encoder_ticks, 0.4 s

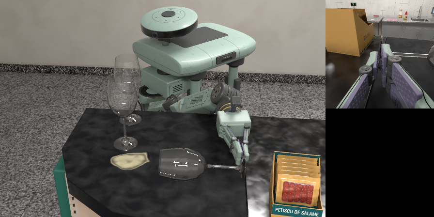R joints -65 117 -65 17 -144 50 32, 532 800 1345, 56 81 -15, 82 -57 0, 5. Torso joints 599. Camera 1208 1377 1955, -53 -70 -48, -79 61 -2
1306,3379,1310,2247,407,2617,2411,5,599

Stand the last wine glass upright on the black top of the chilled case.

1332,3372,1311,2297,406,2639,2431,0,599
